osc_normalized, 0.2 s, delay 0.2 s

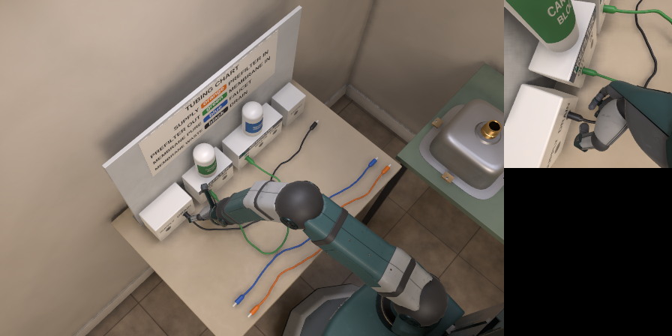R 633 232 847, 44 68 -59, 5 -67 -74, 18, tips 16 23 107, 17 70 108, 6 43 72. Camera 147 403 2287, 32 -26 -91, -62 -79 1

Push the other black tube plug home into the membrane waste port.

[-0.060, -0.133, 0.062, -0.072, -0.130, 0.150, 0.63, 0.007, 0.000, 0.000, 0.000, 0.000, 0.000, 0.000, 0.000, 0.000]
